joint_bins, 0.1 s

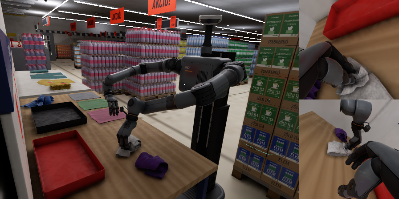R joints 21 80 -31 91 139 -60 -83, 514 -327 102, 10 33 -94, 26 90 34, 50, tips 17 13 123, 27 80 125, 6 80 125, -16 80 121. L joints 74 20 -93 79 47 -78 113, 609 -45 36, -8 -3 -100, -89 -45 8, 0, tips 16 -37 125, 24 -53 126, 6 -54 127, -13 -48 121. Torso joints 670. Base. Camera 1026 654 537, -61 -74 -29, -78 63 4

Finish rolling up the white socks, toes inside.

128 128 128 128 128 128 128 134 128 128 128 128 128 128 128 128 128 128 128 128 128 127 128 126 128 127 129 0 128 131 129 128 126 129 128 127 129 128 127 128 128 128 128 128
